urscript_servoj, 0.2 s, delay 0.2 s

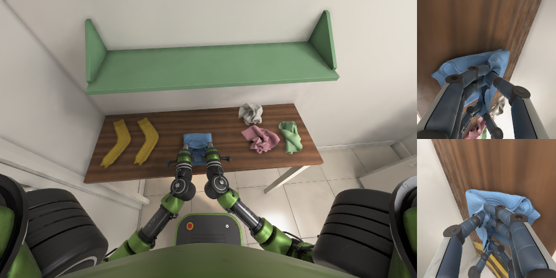R joints -49 -19 121 -72 -46 -107, 458 -1 858, 71 12 -69, -70 0 -72, 0, tips 0 -6 146, 12 5 147, -12 5 147. L joints -39 -27 127 -74 -45 -103, 451 99 858, 72 -1 -69, 69 12 72, 0, tips 0 7 146, 12 -4 146, -12 -4 147. Torso joints 551. Base. Camera 100 0 1541, 52 0 -85, 0 -100 0
servoj([-0.8504, -0.3314, 2.1182, -1.2534, -0.8041, -1.8590]) # right
rq_move(255) # right
set_thumb([0.000, -0.006, 0.146]) # right
set_index([0.012, 0.005, 0.147]) # right
set_middle([-0.012, 0.005, 0.147]) # right
servoj([-0.6786, -0.4745, 2.2155, -1.2946, -0.7854, -1.7955]) # left
rq_move(255) # left
set_thumb([0.000, 0.007, 0.146]) # left
set_index([0.012, -0.004, 0.146]) # left
set_middle([-0.012, -0.004, 0.147]) # left
set_torso([0.551])
set_base([0.000, 0.000, 0.0000])

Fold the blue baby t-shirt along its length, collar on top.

servoj([-0.8952, -0.3660, 2.0839, -1.3788, -0.8195, -1.7186]) # right
rq_move(254) # right
set_thumb([0.000, 0.019, 0.131]) # right
set_index([0.012, -0.015, 0.137]) # right
set_middle([-0.012, -0.013, 0.137]) # right
servoj([-0.7491, -0.5141, 2.1786, -1.4319, -0.8308, -1.6428]) # left
set_thumb([0.000, -0.018, 0.131]) # left
set_index([0.012, 0.013, 0.137]) # left
set_middle([-0.012, 0.015, 0.137]) # left
